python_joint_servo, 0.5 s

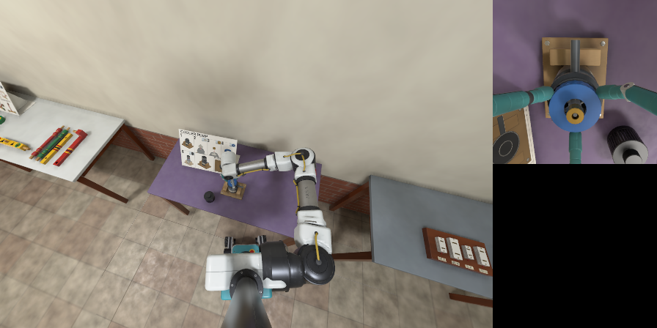R joints 86 13 -110 102 81 -70 -41, 494 74 141, 0 0 -100, -67 74 1, 56, tips 0 -34 199, 30 17 200, -30 18 200. Torso joints 489. Base. Camera 43 -6 1216, 48 -1 -88, -3 -100 0
arm.servo_j([1.496, 0.230, -1.925, 1.782, 1.411, -1.223, -0.711])
arm.gripper.move(0.056)
arm.move_thumb(0.000, -0.034, 0.199)
arm.move_index(0.030, 0.017, 0.200)
arm.move_middle(-0.030, 0.018, 0.200)
torso.move(0.489)
base.move(0.000, 0.000, 0.000)

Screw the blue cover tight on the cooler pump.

arm.servo_j([1.431, 0.248, -1.853, 1.781, 1.362, -1.292, 0.505])
arm.gripper.move(0.037)
arm.move_thumb(0.000, -0.005, 0.191)
arm.move_index(-0.007, -0.003, 0.186)
arm.move_middle(0.005, -0.004, 0.186)
